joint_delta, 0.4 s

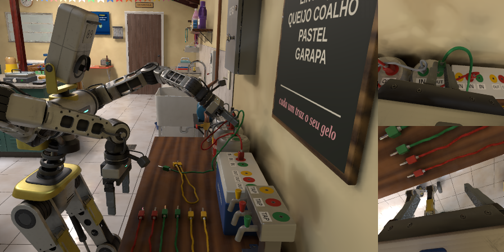R joints -29 121 24 126 108 -68 46, 344 -290 102, 0 0 -100, 0 -100 0, 110. L joints 116 17 -115 73 72 -52 65, 683 84 252, 80 -2 -60, -4 -100 -2, 17. Torso joints 408. Base. Camera 619 -1019 553, -10 95 -28, 99 11 2

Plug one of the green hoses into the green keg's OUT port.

L498492482491488521530483 B500500500
